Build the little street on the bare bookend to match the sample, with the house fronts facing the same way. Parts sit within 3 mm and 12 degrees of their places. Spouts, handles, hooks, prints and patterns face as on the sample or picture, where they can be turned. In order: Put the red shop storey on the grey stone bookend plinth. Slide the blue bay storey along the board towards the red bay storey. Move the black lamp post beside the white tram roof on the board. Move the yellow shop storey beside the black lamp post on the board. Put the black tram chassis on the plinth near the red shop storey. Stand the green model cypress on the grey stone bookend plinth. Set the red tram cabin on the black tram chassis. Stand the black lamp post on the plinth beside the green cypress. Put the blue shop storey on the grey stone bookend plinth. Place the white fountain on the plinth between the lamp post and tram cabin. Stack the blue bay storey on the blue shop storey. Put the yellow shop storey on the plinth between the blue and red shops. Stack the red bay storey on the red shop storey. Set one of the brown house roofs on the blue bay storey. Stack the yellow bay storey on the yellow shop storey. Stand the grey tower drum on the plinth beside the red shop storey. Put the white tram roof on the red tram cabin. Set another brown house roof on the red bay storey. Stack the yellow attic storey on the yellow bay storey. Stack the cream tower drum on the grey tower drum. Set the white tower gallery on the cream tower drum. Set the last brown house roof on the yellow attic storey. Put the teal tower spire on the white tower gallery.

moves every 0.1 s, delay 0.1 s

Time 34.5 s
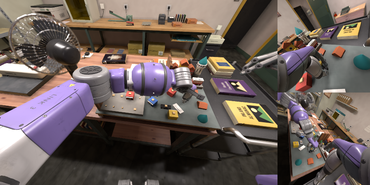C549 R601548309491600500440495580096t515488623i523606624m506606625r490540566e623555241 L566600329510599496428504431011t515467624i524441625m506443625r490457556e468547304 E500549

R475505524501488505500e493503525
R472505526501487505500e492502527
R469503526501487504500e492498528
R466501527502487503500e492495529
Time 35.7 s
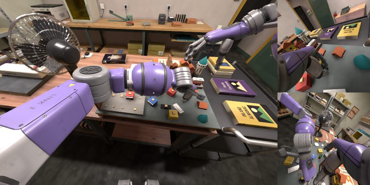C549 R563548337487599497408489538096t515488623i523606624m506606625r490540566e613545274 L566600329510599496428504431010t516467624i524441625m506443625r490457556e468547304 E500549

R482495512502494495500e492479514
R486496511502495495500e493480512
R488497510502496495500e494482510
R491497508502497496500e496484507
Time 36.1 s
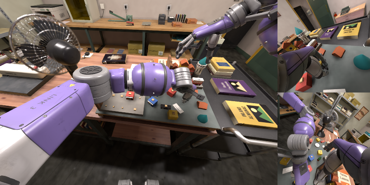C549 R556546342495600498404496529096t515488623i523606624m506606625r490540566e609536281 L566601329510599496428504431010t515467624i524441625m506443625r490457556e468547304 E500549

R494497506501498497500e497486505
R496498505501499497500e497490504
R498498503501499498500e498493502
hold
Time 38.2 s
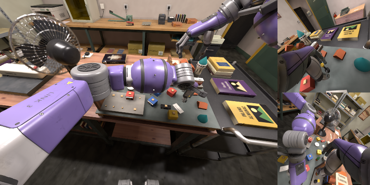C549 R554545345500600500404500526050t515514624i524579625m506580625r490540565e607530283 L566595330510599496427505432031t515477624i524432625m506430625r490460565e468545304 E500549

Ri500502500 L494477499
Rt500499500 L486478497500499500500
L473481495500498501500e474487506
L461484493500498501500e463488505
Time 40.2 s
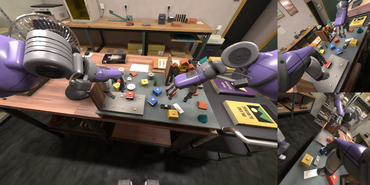C549 R545582316500600500401500515053t515513624i524581625m506581625r490540567e620542262 L477568314505600500440503420030t515476624i524432625m506431625r490460566e388529271 E500549

R494519478500498500500 L445483491500497501500
R496512485500498500500 L445483491500497501500
R498506493 L446484491500497502500
L445484491
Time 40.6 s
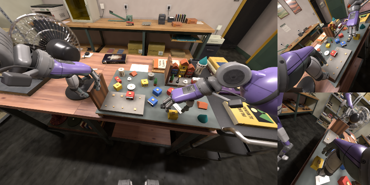C549 R543590307500600500401500512053t515513624i524581625m506581625r490540567e622543258 L455561310504600500443503418030t515476624i524432625m506431625r490460566e378527248 E500549

L446484491499498501500
R500500500 L445484491499497501500
L446485491500497502500
L446486491500497502500e502504471
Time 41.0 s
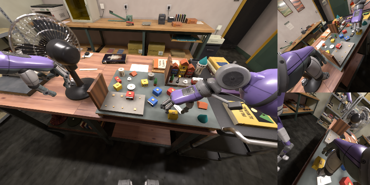C549 R543591306500600500401500511053t515513624i524581625m506581625r490540567e622543257 L429554305503600500446502416030t515476624i524432625m506431625r490460566e376526224 E500549

Re500497501 L446486491500497501500e502506475
L446487491500497501500e503505481
L448487491500497502500
L454489492499497502500
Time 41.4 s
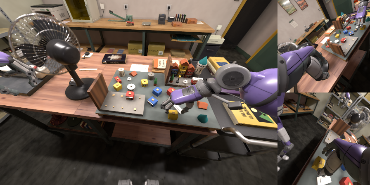C549 R543591306500600500401500511053t515513624i524581625m506581625r490540567e622543257 L406548301501600501450501413030t515476624i524432625m506431625r490460566e377528214 E500549

L468491495
L479494497
L490497499
hold
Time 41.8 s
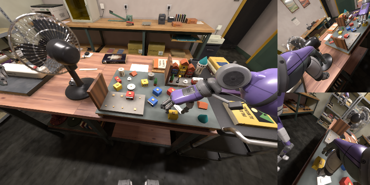C549 R543590306500600500401500511053t515513624i524581625m506581625r490540567e622543257 L394544299500600500452500412030t515476624i524432625m506431625r490460566e377528213 E500549

hold
hold
R500504500
R500508500
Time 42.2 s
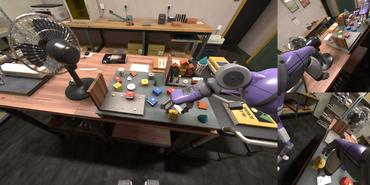C549 R543591306500600500401500511053t515513624i524581625m506581625r490540567e622543257 L394544299500600500452500412030t515476624i524432625m506430625r490460566e377528213 E500549

R500514500
R500516500500501500500
R500514500
R500511500t500503500i500497500m500497500
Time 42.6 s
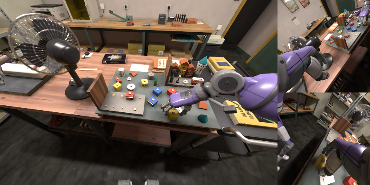C549 R543596306500600500401500512053t515513624i524581625m506581625r490540567e622544257 L394544299500600500452500412030t515476624i524432625m506430625r490460566e377528213 E500549

R500507500t500505500i500495500m500495500
Rt500505500i500495500m500495500
R500501500t500504500i500495500m500495500
Rt500504500i500495500m500495500
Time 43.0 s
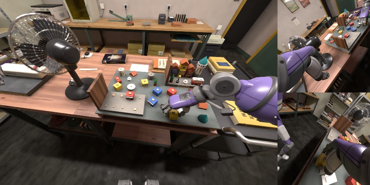C549 R543598306500600500401500512044t515517624i524576625m506576625r490540567e622545257 L394544299500600500452500412030t515476624i524432625m506430625r490460566e377528213 E500549

Rt500504500i500495500m500495500
R500499500t500504500i500495500m500495500
R500496500t500501500i500499500m501500500
R501492501t500507499i499498499m500498499r500500498
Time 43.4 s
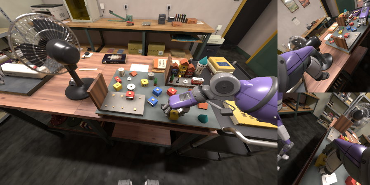C549 R543598306500600500401500512037t515519625i524571626m506571626r490540567e622545257 L394544299500600500452500412030t515476624i524432625m506430625r490460566e377528213 E500549

R503486504500502500500t501514497i499495499m500495498r500500497
R507481510500505500500t501518496i499492498m499492497r500500497
R512478518500510500500t501516497r500500497
R518477525500515500500t501517496i499490498m500491497r500500497
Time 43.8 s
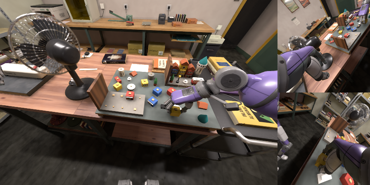C549 R545591310500600500402500519035t515521624i523571625m506571625r490540563e622543257 L394544299500600500452500412030t515476624i524432625m506430625r490460566e377528213 E500549

R520477530500517500500m500491498r500500497
R521479530500517500500r500500497
R521481530500517500500r500501497
R521485530500517500500e500493503
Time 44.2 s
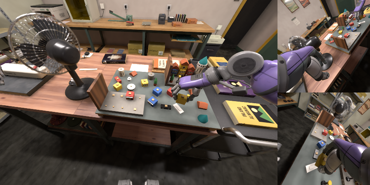C549 R554582322500600500409500542035t515521624i523571625m506571625r490541559e623540257 L394544299500600500452500412030t515476624i524432625m506430625r490460566e377528213 E500549

R521489531500517500500r500501498
R521495530501517500500
R521502530501517500500 L500500500
R520510529500516499500r500501499
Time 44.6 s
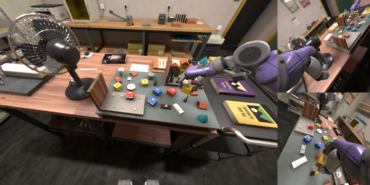C549 R562580333500600500420500561035t515521624i523571625m506571625r490542557e622539259 L394544299500600500452500412030t515476624i524432625m506430625r490460566e377528213 E500549

R515520521500512499500
R510528514500508500500
R505530507501504500500
R502527502
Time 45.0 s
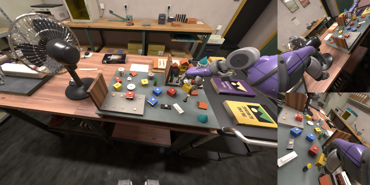C549 R567588341499600499431500572035t515521624i523571625m506571625r490543556e621542261 L394544299500600500452500412030t515476624i524432625m506430625r490460566e377528213 E500549

R500520500
R500513500
R500506500
hold
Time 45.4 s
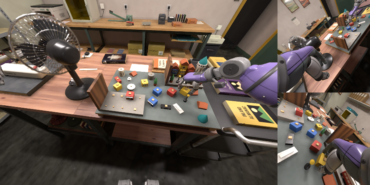C549 R567596341500600500431500572035t515521624i523571625m506571625r490543556e620544260 L394544299500600500452500412030t515476624i524432625m506430625r490460566e377528213 E500549

hold
hold
R499503500
R499506500
R499507500
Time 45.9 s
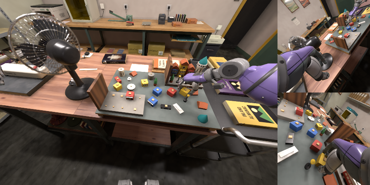C549 R567597341500600500431500572035t515521624i523571625m506571625r490543556e620545260 L394544299500600500452500412030t515476624i524432625m506430625r490460566e377528213 E500549

R500505500
R500504500
hold
hold
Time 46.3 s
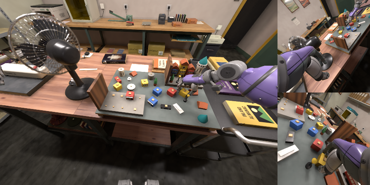C549 R567599341500600500431500572035t515521624i523571625m506571625r490543556e620545260 L394544299500600500452500412030t515476624i524432625m506430625r490460566e377528213 E500549

hold
Rt500509499i500496500m500496499
Rt501500500i500499500m500499500
Rt500499500i500501500m500501500
Rt500499500i500502500m500502500
R500500500t500499500i500503500m500503500
Rt500498500i500503500m500503500
R500499500t500494500i500506500m500506500r500499504
R500498500t500496500r500499505
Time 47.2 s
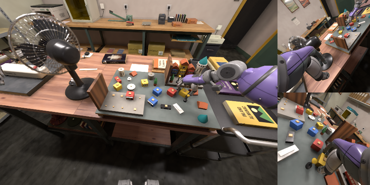C549 R567599341500600500431500572042t515518624i524575626m506575625r490543556e620545260 L394544299500600500452500412030t515476624i524432625m506430625r490460566e377528213 E500549

R500495500r500499505
R500491500t500505500i500496500m500496500r500498506
R500483500t500506500i500495500m500495500
R499476500t500506500i500495500m500495500
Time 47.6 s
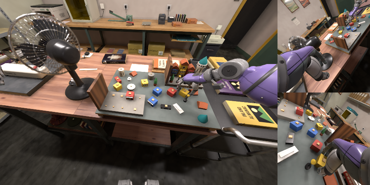C549 R567595341500600500431500572042t515518624i524576626m506576626r490540565e620544260 L394544299500600500452500412030t515476624i524432625m506430625r490460566e377528213 E500549

R496470497500504500500t500502500i500499500m500499500r500500501
R492470494500508500500t500507499i500496499m500496499r500501499e503487498
R486474490500512500500t499500500i500499500m500499500r500500501
R481482486500516500500t500506499i500496499m500496499r500500499
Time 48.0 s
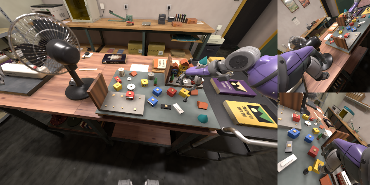C549 R565584340500600501436499577034t515523624i524572625m506572625r490540565e621541260 L394544299500600500452500412030t515476624i524432625m506430625r490460566e377528213 E500549

R479492483500518501500t500498500i500500501m500500501r500500501
R479498484501519501500
R479505484500519500500i500501500m500501500
R478509484500519500500
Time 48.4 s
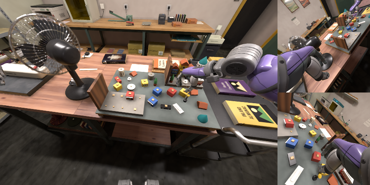C549 R555582333500600501461499592035t515522624i524572626m506572626r490540566e621540260 L394545299500600500452500412030t515476624i524432625m506430625r490460566e377528213 E500549

R479512484500518501500
R479514484501519501500
R479516485501518500500
R479516485500518500500
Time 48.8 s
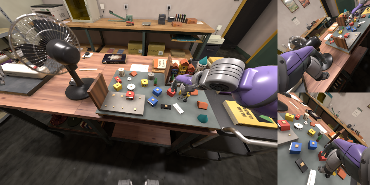C549 R548587327500600502483498599035t515521624i524572625m506572625r490540566e619544263 L394544299500600500452500412030t515476624i524432625m506430625r490460566e377528213 E500549

R479516485500518500500
R480515485500518500500e478520523
R483512487500515500500
R488509491500510500500
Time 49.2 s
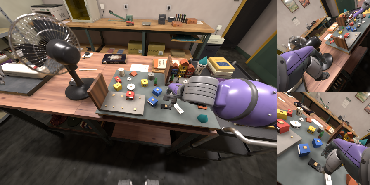C549 R540593321500600503508497600035t515521624i524572625m506572625r490540566e611553272 L394544299500600500452500412030t515476624i524432625m506430625r490460566e377528213 E500549

R493506495500506500500
hold
hold
hold
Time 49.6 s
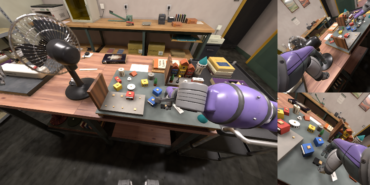C549 R537595319500600503516497599035t515521624i524572625m506572625r490540566e606557276 L394545299500600500452500412030t515476624i524432625m506430625r490460566e377528213 E500549

R500503500
R500506500
R501509500
R501511500
R500510500
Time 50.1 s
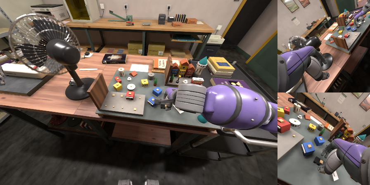C549 R537597319500600503516497599035t515521624i524572625m506572625r490540566e607558275 L394545299500600500452500412030t515476624i524432625m506430625r490460566e377528213 E500549

R500508500t500502500i500498500m500498500
R500504500t500504500i500496500m500496500
R500502500t500504500i500496500m500496500
Rt500504500i500496500m500495500
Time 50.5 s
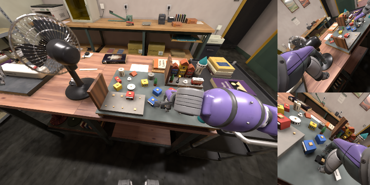C549 R537600319500600503516497599031t515523624i524570625m506570625r490540566e607559274 L394545299500600500452500412030t515476624i524432625m506430625r490460566e377528213 E500549

Rt500503500i500496500m500496500
Rt500503500i500496500m500496500
Rt500503500i500496500m500495500
R500496500t500503500i500496500
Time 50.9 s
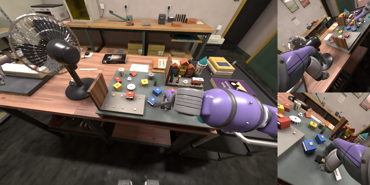C549 R537600319500600503516497599021t515528624i524564625m506564625r490540566e607559274 L394545299500600500452500412030t515476624i524432625m506430625r490460566e377528213 E500549

R500492500t500499500i500495500m501500500
R500485500t500504499i500499499m500498499
R499479501t501513497i499496499m500495498r500500497
R494476505t502521493i498493497m499491496
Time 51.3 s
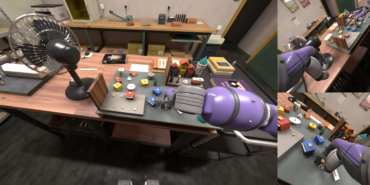C549 R537597319500600503516497599020t515527624i524561625m507562625r490540566e607558275 L394545299500600500452500412030t515476624i524432625m506430625r490460566e377528213 E500549

R487477510t502521493i498491497m499490496r500500497e486492520
R474482516500499499500i499489497m499489496r500500497e474496529
R462488519t501519494e463501534
R455495515r500500497e456506533
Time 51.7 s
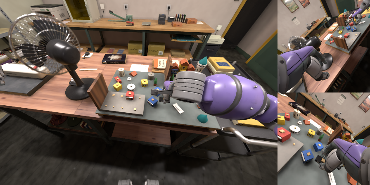C549 R532588323501600503515497599016t516530624i523562625m506562625r490540562e601556283 L394544299500600500452500412030t515476624i524432625m506430625r490460566e377528213 E500549

R454500508r500501497e455507527
R453504496e458502524
R455506485500499501500i498490496r500501497e462491522
R460509476e466484521
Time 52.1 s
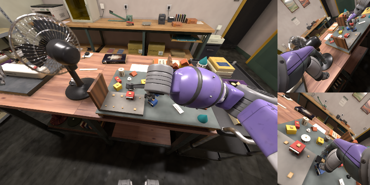C549 R513588326501600502515497599016t515530624i524562626m506561625r490541559e582557295 L394545299500600500452500412030t515476624i524432625m506430625r490460566e377528213 E500549

R465510471500499500500e467482519
R475510473r500501499e473485514
R486508481e483489508
R493506489e492494504
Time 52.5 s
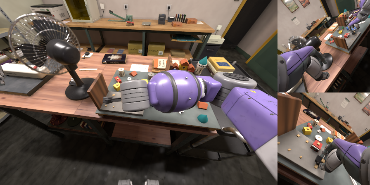C549 R498592315501600503514497599016t515530624i524561625m506561625r490542556e568550303 L394545299500600500452500412030t515476624i524432625m506430625r490460566e377528213 E500549

hold
hold
hold
R500501501500499501500e502496501
